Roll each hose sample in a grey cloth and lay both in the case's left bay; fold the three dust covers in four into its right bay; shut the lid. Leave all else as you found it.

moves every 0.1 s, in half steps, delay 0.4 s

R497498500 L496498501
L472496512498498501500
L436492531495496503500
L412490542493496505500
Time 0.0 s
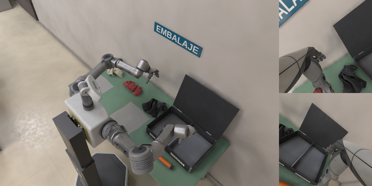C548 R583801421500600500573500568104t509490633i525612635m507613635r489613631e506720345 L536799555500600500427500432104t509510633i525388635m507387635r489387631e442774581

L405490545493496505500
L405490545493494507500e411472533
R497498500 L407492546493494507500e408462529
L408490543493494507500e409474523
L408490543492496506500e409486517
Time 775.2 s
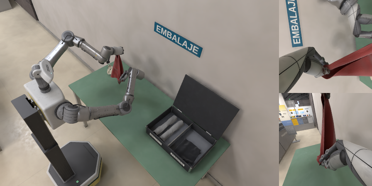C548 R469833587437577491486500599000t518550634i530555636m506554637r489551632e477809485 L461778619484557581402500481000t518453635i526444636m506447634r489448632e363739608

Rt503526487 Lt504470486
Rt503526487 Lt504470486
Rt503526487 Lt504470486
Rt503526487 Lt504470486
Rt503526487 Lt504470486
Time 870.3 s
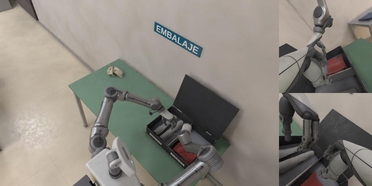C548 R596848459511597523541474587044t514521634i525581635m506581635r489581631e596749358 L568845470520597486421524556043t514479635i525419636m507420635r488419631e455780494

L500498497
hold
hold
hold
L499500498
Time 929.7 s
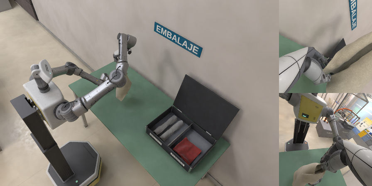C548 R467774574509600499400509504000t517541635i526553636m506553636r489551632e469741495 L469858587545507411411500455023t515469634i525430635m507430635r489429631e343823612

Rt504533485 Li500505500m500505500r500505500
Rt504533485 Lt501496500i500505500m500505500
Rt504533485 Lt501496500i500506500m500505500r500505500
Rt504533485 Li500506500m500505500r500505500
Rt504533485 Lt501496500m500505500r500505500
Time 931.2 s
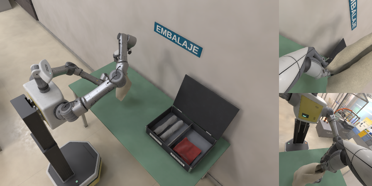C548 R467774574509600499400509504000t517541635i526553636m506553636r489551632e469741495 L469858587545507411411500455000t517459635i526446636m507446637r489448631e343823612

Rt504533485 Lt504469486
Rt504533485 Lt504469486
Rt504533485 Lt504469486
Rt504533485 Lt504469486
Rt504533485 Lt504469486
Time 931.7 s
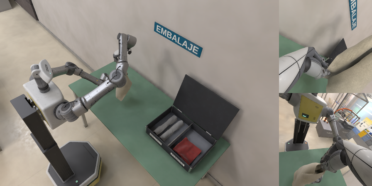C548 R467774574508600499400509504000t517541635i526553636m506553636r489551632e469741495 L469858587545507411411500455000t517457635i527447635m509447637r489448631e343823612

Rt504533485 Lt504469486
Rt504533485 Lt504469486
Rt504533485 Lt504469486
Rt504533485 Lt504469486
Rt504533485 Lt504469486
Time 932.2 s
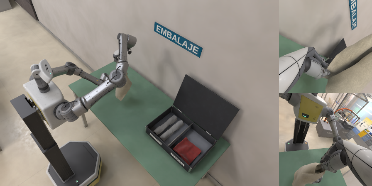C548 R467774574509600499400509504000t517541635i526553636m506553636r489551632e469741495 L469858587545507411411500455000t517457635i527447635m509447637r489448631e343823612

Rt504533485 Lt504469486
Rt504533485 Lt504469486
Rt504533485 Lt504469486
Rt504533485 Lt504469486
Rt504533485 Lt504469486
Rt504533485 Lt504469486
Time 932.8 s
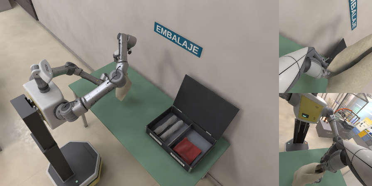C548 R467774574509600499400509504000t517541635i526553636m506553636r489551632e469741495 L469858587545507411411500455000t517457635i527447635m509447637r489448631e343823612

Rt504533485 Lt504469486
Rt504533485 Lt504469486
Rt504533485 Lt504469486
Rt504533485 Lt504469486
R501502494502500499500t504533485 L488486511507498503500t504469486
R506506491502502499500t504533485 L476466532517496510500t504469486
R506508488t504533485 L466454546525494514500t504469486
R506508488500502500500t504533485 L463452548525494514500t504469486
R507508490500504500500t504533485 L463454548525494514500t504469486
R509508489t504533485 L466454549525494514500t504469486
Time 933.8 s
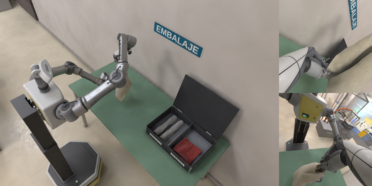C548 R468775574509600500400509505000t517541635i526553636m506553636r489551632e470741494 L467855590546514412411500454000t517457635i527447635m509447636r489448631e339819616

R511510487500504500500t504533485 L466454546528496515500t504469486
R511510487502504499500t504533485 L468454545528496515500t504469486
R510514486502504499500t504533485 L475454537526496516500t504469486
R510520486500504500500t504533485 L483452524524496517500t504469486
R512524486500504500500t504533485 L492450516525498519500t504469486
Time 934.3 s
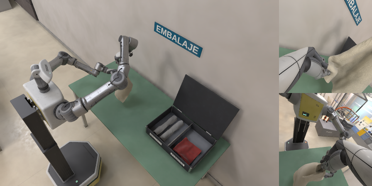C548 R471778571509600499401509508000t517541635i526553636m506553636r489551632e472743491 L457844604547541422414500448000t517457635i527447635m508447636r489448631e328798626

R512526486500504500500t504533485 L493452515527498518500t504469486
R512526486500506500500t504533485e507512493 L493452515527498518500t504469486
R512526486500506500500t504533485e506512491 L493452515525496519500t504469486
R512524486500506500500t504533485e506514491 L493450515525496519500t504469486
R511524487t504533485 L494452512527498520500t504469486
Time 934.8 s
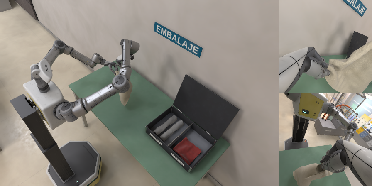C548 R474784569509600499401509511000t517541635i526553636m506553636r489551632e476746487 L453833613541565437417499445000t517457635i527447635m508447636r489448631e328769629

R511526487502504499500t504533485 L495452513528498519500t504469486
R512526486502506499500t504533485 L495454513528498519500t504469486
R512522489t504533485 L494460512524498517500t504469486
R507516490500504500500t504533485 L496466508519498513500t504469486
R504514492t504533485 L501466509516498508500t504469486
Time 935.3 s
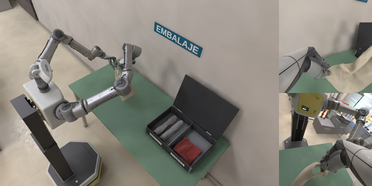C548 R478792566509600499402509516000t517541635i526553636m506553636r489551632e478749483 L451821619530585456419499442000t517457635i527447635m508447636r489448631e336737619

R505514494500502500500t504533485 L499470508514498510500t504469486
R507518493500504500500t504533485 L491472509519496516500t504469486e538450443
R509522491500506500500t504533485 L493464510525496519500t504469486e539450438
R503526498498506501500t504533485 L493464500529498524500t504469486e548454432
R495528506497506502500t504533485 L503466490529500524500t504469486e544470442
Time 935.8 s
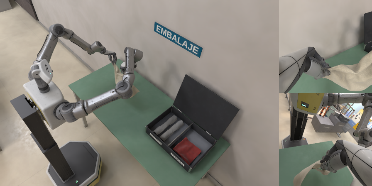C548 R481797564509600499402509520000t517541635i526553635m506553636r489551632e480752480 L450812623521594472420500440000t517457635i527447635m508448636r489448631e344718605

R492530516496508501500t504533485 L510468490529502524500t504469486e540486460
R493528517496508501500t504533485 L509468491529502524500t504469486e532496472
R490528517496506501500t504533485 L509468491531502522500t504469486e529502479
R489530515496506501500t504533485 L509466491531502522500t504469486e532506482
R490528514496508501500t504533485 L510464490529500521500t504469486e534508483
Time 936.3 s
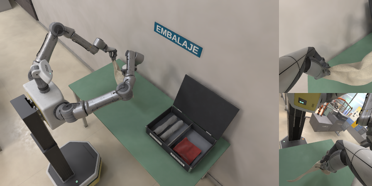C548 R482805565508600496404508526000t517541635i526553635m506553636r489551632e481756481 L450802625503600496421500439000t517457635i527447635m508448636r489448631e352707591

R490528514494508502500t504533485 L510466490529500521500t504469486e536510485
R490528514494508502500t504533485 L510468493529502521500t504469486e537514483
R492530516496508501500t504533485 L509468496528502522500t504469486e538518485
R492530516496506501500t504533485 L509468496528500522500t504469486e538520485
R490528517496506501500t504533485 L510468493529500521500t504469486e541520486
